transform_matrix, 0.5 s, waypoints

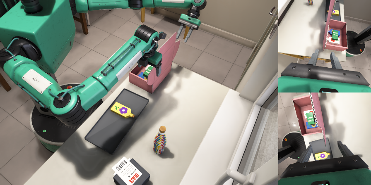R 621 -86 963, 7 19 -98, 93 -36 -1, 87. L 743 240 916, -25 -62 -74, -93 36 1, 41. Base. Camera 724 -764 1651, -13 61 -78, 97 23 2
right matrix: 0.352 0.934 0.066 0.621 0.913 -0.358 0.193 -0.086 0.204 -0.008 -0.979 0.963; gripper: 0.087
left matrix: -0.259 -0.933 -0.248 0.743 -0.694 0.359 -0.624 0.240 0.671 0.011 -0.741 0.916; gripper: 0.041
base: 0.000 0.000 0.000

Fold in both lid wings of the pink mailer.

right matrix: 0.345 0.937 0.064 0.626 0.916 -0.350 0.194 -0.081 0.204 -0.008 -0.979 0.948; gripper: 0.047
left matrix: -0.258 -0.936 -0.237 0.740 -0.698 0.351 -0.624 0.229 0.668 0.005 -0.744 0.908; gripper: 0.022
